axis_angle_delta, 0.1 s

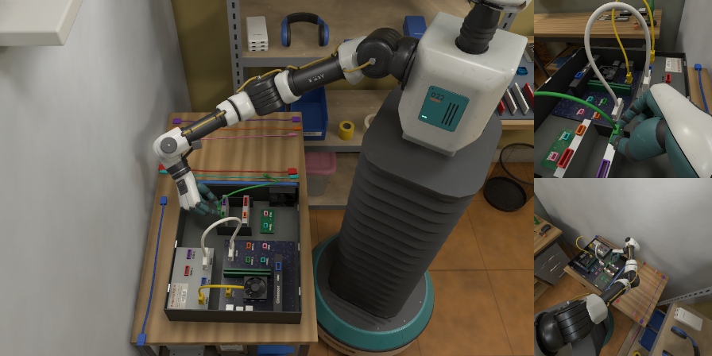R 363 -464 116, -30 58 -76, 89 46 -1, 3, tips 14 33 124, 16 58 126, 6 44 67, -10 41 60, -21 40 54. Base. Camera 895 15 1215, -51 -30 -81, -50 87 0

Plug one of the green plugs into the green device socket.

position: -0.6 0.8 -0.1; rotation: 0.54 -0.08 -0.84 0.1; gripper: 0.0; thumb: 0.1 0.6 -0.2; index: 0.1 -0.6 -0.2; middle: 0.0 0.0 -0.1; ring: 0.0 0.0 0.0; little: 0.0 0.0 0.0
base: 0.0 0.0 0.0
